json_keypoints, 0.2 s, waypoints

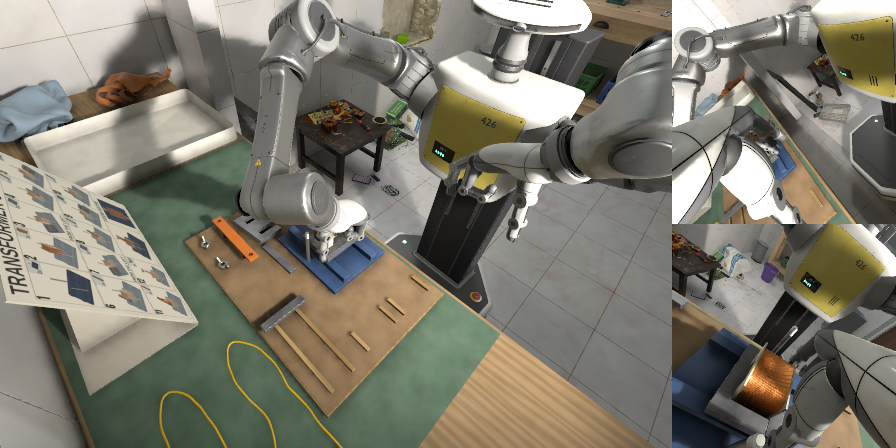R 532 -9 65, -1 -1 -100, -100 2 1, 63, tips 10 -3 134, 16 104 136, 7 48 68, -11 47 60. L 414 191 244, 0 -1 -100, 14 99 -1, 103, tips 9 9 133, 26 -111 135, 7 -111 135, -11 -44 71. Base. Camera 844 303 602, -46 -49 -74, -75 66 3
{"right": {"points": [533.1, -7.8, 185.1, 573.4, -10.1, 64.7, 490.2, -8.8, 65.6], "thumb": [9.8, -2.9, 134.1], "index": [16.0, 104.5, 136.0], "middle": [7.0, 48.5, 67.9], "ring": [-10.6, 46.6, 60.4]}, "left": {"points": [413.6, 192.0, 363.7, 422.3, 252.3, 243.3, 405.3, 130.1, 244.1], "thumb": [9.0, 8.6, 133.4], "index": [26.0, -110.9, 135.4], "middle": [6.8, -111.1, 135.3], "ring": [-10.8, -43.6, 71.2]}, "base": [0.0, 0.0, 0.000]}

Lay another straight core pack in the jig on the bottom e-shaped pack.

{"right": {"points": [532.7, -8.8, 183.8, 565.6, -11.0, 63.5, 497.5, -10.0, 64.1], "thumb": [9.5, 9.8, 135.8], "index": [16.2, 92.5, 137.3], "middle": [7.0, 48.0, 68.3], "ring": [-10.6, 46.0, 60.5]}, "left": {"points": [413.5, 191.7, 363.8, 422.3, 252.1, 243.4, 405.3, 129.8, 244.2], "thumb": [9.4, 8.3, 133.1], "index": [26.2, -110.4, 135.0], "middle": [6.8, -111.2, 135.3], "ring": [-10.8, -43.0, 70.9]}, "base": [0.0, 0.2, 0.000]}
